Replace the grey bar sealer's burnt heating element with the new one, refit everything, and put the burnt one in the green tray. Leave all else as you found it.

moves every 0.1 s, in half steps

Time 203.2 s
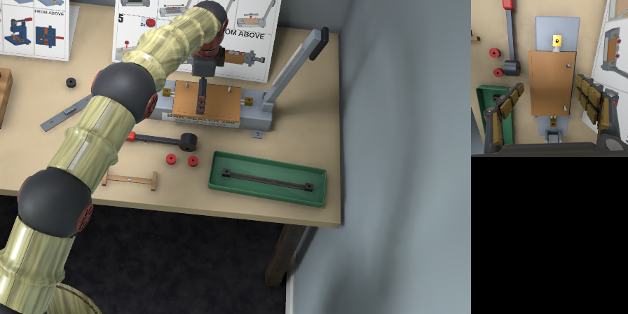C560 R521888518501600501499499600102e481770430

R397478493499476501460
R395492492497474500460
R395498492497474500460
R395502489499474501460
R397506491499472501467
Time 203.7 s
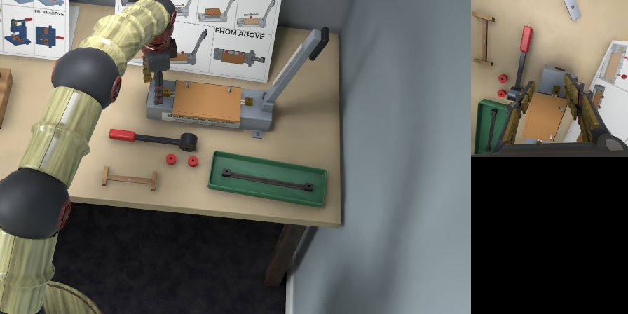C560 R491885516502600500474500596054e467761429

R397508491499470501500
R394510491499472501500
R394512491500472503500
R397516491500472503500
R398520492500474500500
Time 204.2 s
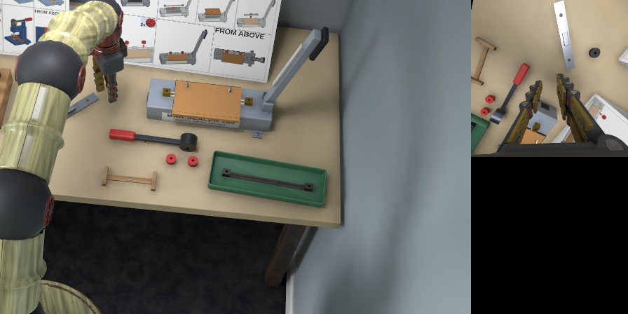C560 R462889514501600500448501586030e453759429

R400526491500478500500
R411532490499480501500
R426536492500484503500
R452538495501488501500
R476536496
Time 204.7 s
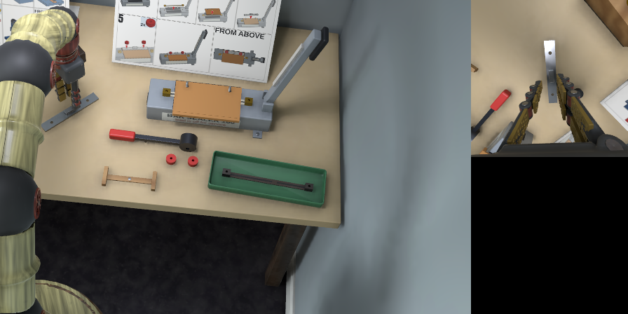C560 R441899513502600500434501575030e441764432

R492520497
R500504497501498501500
Re500518503
R500496497500500500500
hold
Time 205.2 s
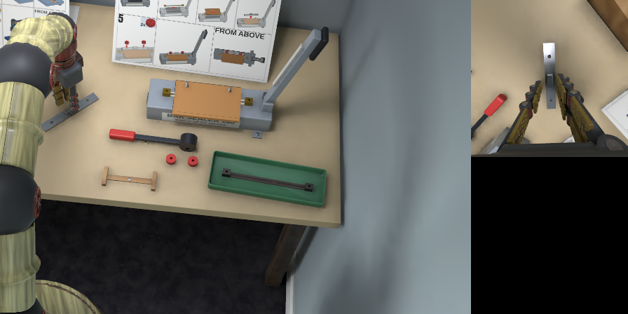C560 R440903513501600500433501575030e441766432

R499496499
hold
hold
hold
R501496499
hold
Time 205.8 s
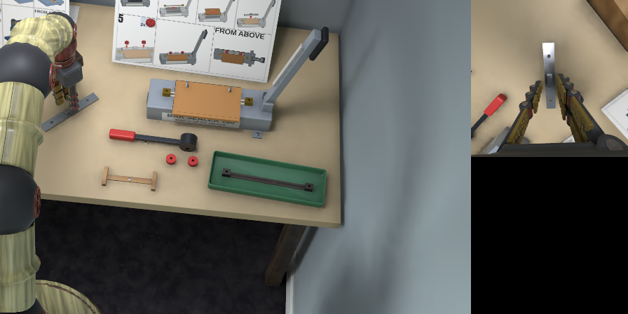C560 R440903513501600500433501575030e441766432

hold
hold
R499508499
R499518499
R497522497500502500500
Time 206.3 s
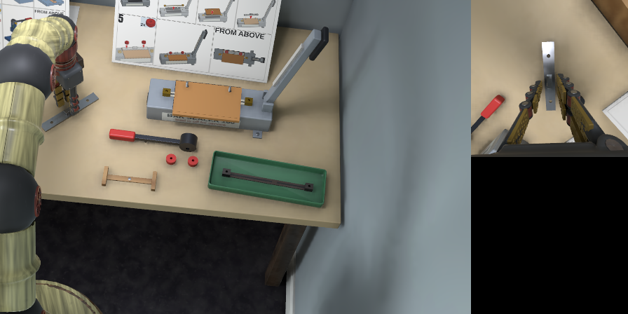C560 R440906513501600500434501575030e441768433

R500518497
R500512497
hold
R499498496
hold
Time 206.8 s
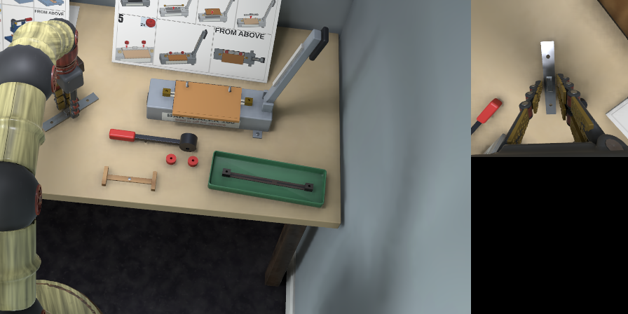C560 R440908513501600500434501575030e441770434

hold
hold
R499496499500500500477
hold
hold
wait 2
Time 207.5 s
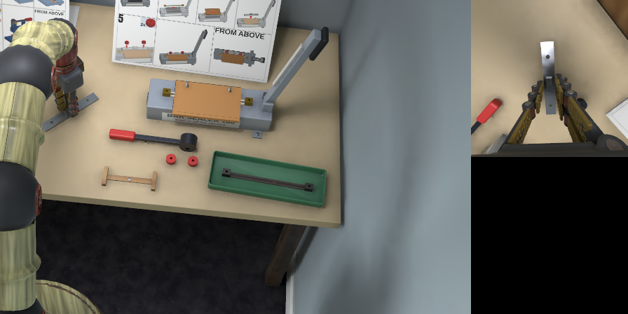C560 R440908513501600500434501575019e441770434

hold
hold
hold
hold
hold
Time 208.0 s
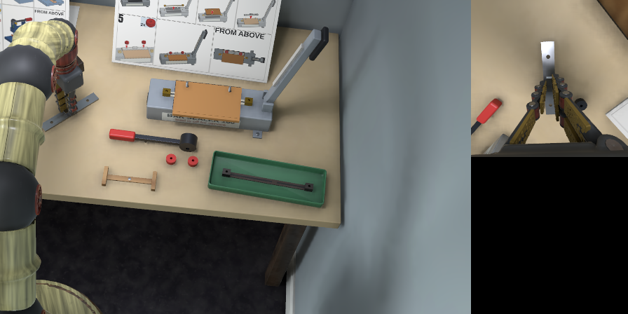C560 R440908513501600500434501575011e441770434

hold
hold
R501470499500502500500
R504440499500506500500
R513408501501512501500
R524396501500516500500
